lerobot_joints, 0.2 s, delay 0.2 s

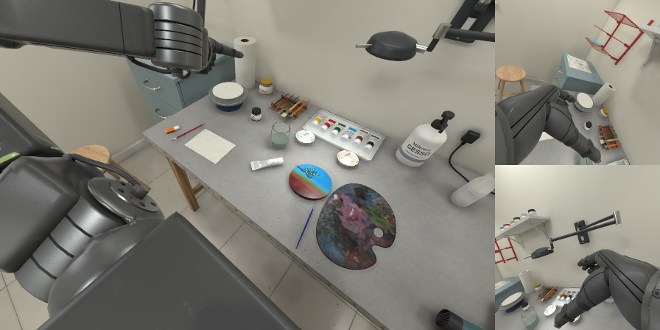R joints 33 29 -2 113 -110 64 -137, 551 -144 382, 14 89 -42, 96 -1 29, 81, tips 13 -10 103, 18 89 104, 3 90 105, -11 90 102, -24 88 86. L joints 23 120 -11 141 -124 72 -1, 439 404 425, 89 -7 -44, 4 -97 24, 61, tips 13 11 103, 13 -89 104, 5 -36 63, -8 -34 56, -18 -33 50. Torso joints 706. Camera 111 50 621, 48 41 -77, 65 -76 0
{"right_j1.pos": 33.1, "right_j2.pos": 29.0, "right_j3.pos": -2.2, "right_j4.pos": 113.4, "right_j5.pos": -109.8, "right_j6.pos": 64.2, "right_j7.pos": -136.6, "right_grip.pos": 100, "right_thumb_x.pos": 12.5, "right_thumb_y.pos": -10.3, "right_thumb_z.pos": 103.3, "right_index_x.pos": 17.8, "right_index_y.pos": 89.0, "right_index_z.pos": 104.3, "right_middle_x.pos": 3.3, "right_middle_y.pos": 89.6, "right_middle_z.pos": 105.3, "right_ring_x.pos": -10.6, "right_ring_y.pos": 89.9, "right_ring_z.pos": 102.2, "right_little_x.pos": -23.6, "right_little_y.pos": 87.8, "right_little_z.pos": 85.8, "left_j1.pos": 23.4, "left_j2.pos": 120.2, "left_j3.pos": -11.5, "left_j4.pos": 141.0, "left_j5.pos": -123.8, "left_j6.pos": 71.7, "left_j7.pos": -0.8, "left_grip.pos": 75, "left_thumb_x.pos": 12.7, "left_thumb_y.pos": 10.6, "left_thumb_z.pos": 103.2, "left_index_x.pos": 13.0, "left_index_y.pos": -88.9, "left_index_z.pos": 103.9, "left_middle_x.pos": 4.8, "left_middle_y.pos": -36.4, "left_middle_z.pos": 62.8, "left_ring_x.pos": -8.3, "left_ring_y.pos": -33.9, "left_ring_z.pos": 55.8, "left_little_x.pos": -17.6, "left_little_y.pos": -33.2, "left_little_z.pos": 50.2, "t1.pos": 706.0}

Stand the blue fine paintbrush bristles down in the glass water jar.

{"right_j1.pos": 33.1, "right_j2.pos": 29.0, "right_j3.pos": -2.2, "right_j4.pos": 113.5, "right_j5.pos": -109.9, "right_j6.pos": 64.2, "right_j7.pos": -136.5, "right_grip.pos": 100, "right_thumb_x.pos": 12.5, "right_thumb_y.pos": -10.3, "right_thumb_z.pos": 103.3, "right_index_x.pos": 17.8, "right_index_y.pos": 89.0, "right_index_z.pos": 104.3, "right_middle_x.pos": 3.3, "right_middle_y.pos": 89.6, "right_middle_z.pos": 105.3, "right_ring_x.pos": -10.6, "right_ring_y.pos": 89.9, "right_ring_z.pos": 102.2, "right_little_x.pos": -23.6, "right_little_y.pos": 87.8, "right_little_z.pos": 85.8, "left_j1.pos": 30.9, "left_j2.pos": 110.7, "left_j3.pos": -26.1, "left_j4.pos": 138.6, "left_j5.pos": -92.0, "left_j6.pos": 54.0, "left_j7.pos": -2.4, "left_grip.pos": 75, "left_thumb_x.pos": 12.6, "left_thumb_y.pos": 10.3, "left_thumb_z.pos": 103.3, "left_index_x.pos": 13.2, "left_index_y.pos": -89.1, "left_index_z.pos": 104.2, "left_middle_x.pos": 4.8, "left_middle_y.pos": -36.4, "left_middle_z.pos": 62.7, "left_ring_x.pos": -8.4, "left_ring_y.pos": -34.0, "left_ring_z.pos": 55.6, "left_little_x.pos": -18.0, "left_little_y.pos": -32.8, "left_little_z.pos": 50.8, "t1.pos": 705.2}
